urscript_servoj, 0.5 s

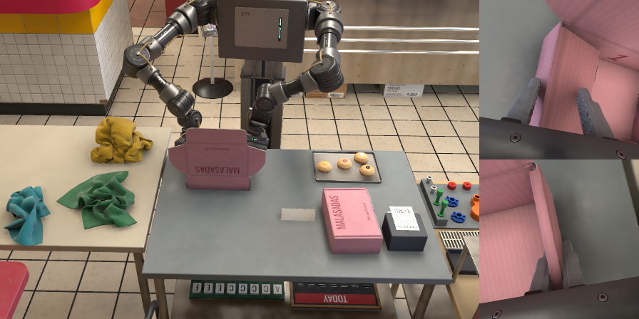R joints 77 34 -113 100 -46 -37 -37, 556 -230 808, 43 3 -90, 8 -100 1, 9. L joints 83 5 -116 96 -50 -36 3, 536 -5 850, 45 -20 -87, 8 -96 27, 47. Torso joints 781. Camera 2071 163 2092, -78 -10 -62, -13 99 0
servoj([1.3475, 0.5921, -1.9795, 1.7434, -0.7997, -0.6443, -0.6540]) # right
rq_move(234) # right
servoj([1.4560, 0.0830, -2.0255, 1.6752, -0.8748, -0.6209, 0.0592]) # left
rq_move(146) # left
set_torso([0.781])

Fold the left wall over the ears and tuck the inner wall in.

servoj([1.3367, 0.5864, -1.9820, 1.7267, -0.7839, -0.6350, -0.6681]) # right
rq_move(255) # right
servoj([1.4251, -0.1303, -2.0819, 1.4264, -1.1391, -0.5078, 0.1009]) # left
rq_move(175) # left
set_torso([0.780])
